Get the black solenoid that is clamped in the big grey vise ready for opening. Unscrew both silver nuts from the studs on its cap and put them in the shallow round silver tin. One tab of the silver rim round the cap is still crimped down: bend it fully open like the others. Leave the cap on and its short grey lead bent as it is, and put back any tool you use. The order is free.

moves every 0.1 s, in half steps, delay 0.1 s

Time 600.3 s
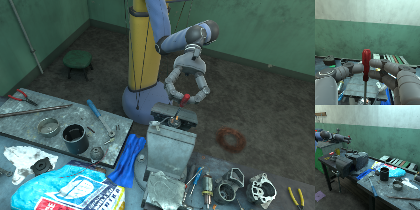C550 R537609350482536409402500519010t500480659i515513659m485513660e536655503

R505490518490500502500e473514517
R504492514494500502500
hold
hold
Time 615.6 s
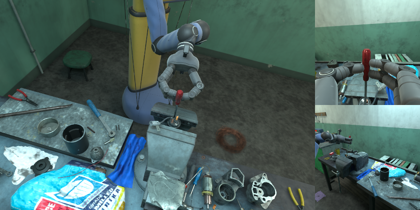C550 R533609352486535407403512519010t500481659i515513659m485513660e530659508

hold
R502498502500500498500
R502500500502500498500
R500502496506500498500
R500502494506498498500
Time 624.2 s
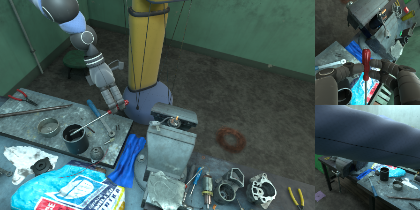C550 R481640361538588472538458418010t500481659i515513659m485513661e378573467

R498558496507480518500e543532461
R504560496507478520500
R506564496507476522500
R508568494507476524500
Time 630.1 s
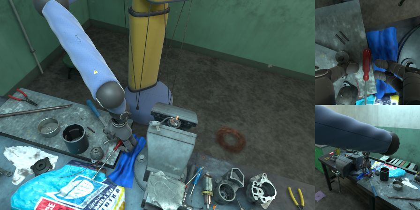C550 R483700357499600500586501449035t500469658i515526660m485526660e416580434

Rt500501501
Rt500501501
Rt500501501
Rt500501501
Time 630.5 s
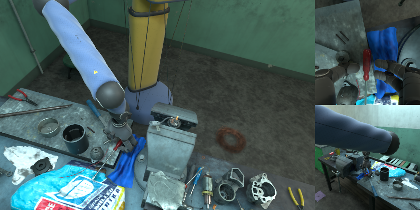C550 R483700356499600500586501449034t500470659i515526660m485526660e416580434

hold
R502496502t500499500i500502500m500502500
R502488502t500498500
R502474504t500498500
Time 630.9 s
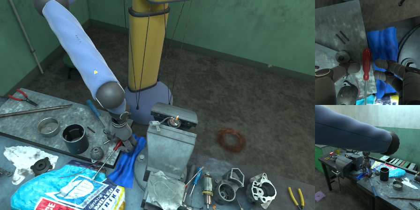C550 R483700356499600500586501449033t500471659i515527660m485527660e416580434

R500454504t500500499e490474496
R500438506t500495500i500506500m500505500e486458492
R500424514t500492505i500514511m500514511e482442489
R499418524t500488511i500512511m500512511e476428491
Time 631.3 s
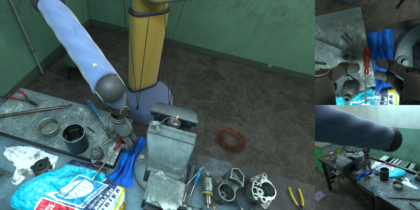C550 R483692357499600499586500449038t500469659i515529660m485529660e413574433

R497414532t500490511i500508509m500509509e472432497
R497416538i500503503
R497418540
R497422536t500497502
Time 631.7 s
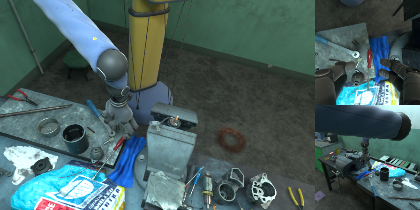C550 R483674363499600499586500449063t500456670i515542671m485542671e406560434

R499436528t500501499e484468505
R499456520t500502498e490464500
R502478512e498482498
Rt500500499
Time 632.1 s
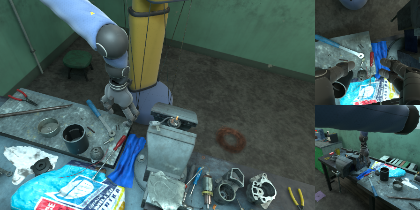C550 R482661368499600499586500449064t500456671i515543672m485542672e401552436

Rt500499501
Rt500499501
hold
hold
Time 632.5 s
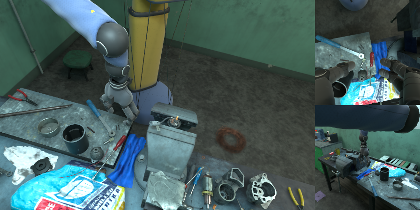C550 R482660369499600500586501449064t500456671i515543672m485542672e401552436

hold
hold
hold
hold
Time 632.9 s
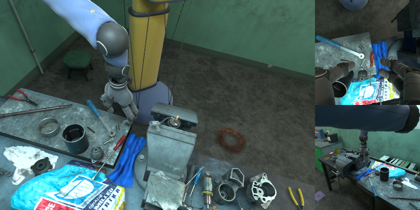C550 R482660369499600500586501449064t500456671i515543672m485542672e401552436

hold
hold
hold
hold
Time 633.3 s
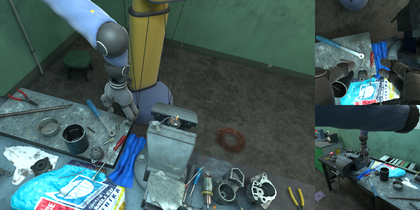C550 R482660369499600500586501449064t500456671i515543672m485542672e401552436

done
